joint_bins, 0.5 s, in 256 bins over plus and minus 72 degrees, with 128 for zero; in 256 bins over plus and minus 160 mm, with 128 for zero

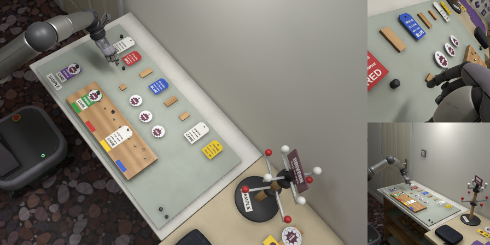R joints 130 20 26 90 104 76 -43, 535 -232 81, 5 -1 -100, 0 -100 1, 43, tips 12 1 104, 13 77 106, 6 37 62, -8 34 55. Torso joints 706. Base. Camera 118 -1003 1314, 35 26 -90, 76 -63 11

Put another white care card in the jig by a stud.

100 105 136 71 133 137 111 136 128 128 128 128 128 128 128 128 128 128 128 128 128 128 128 128
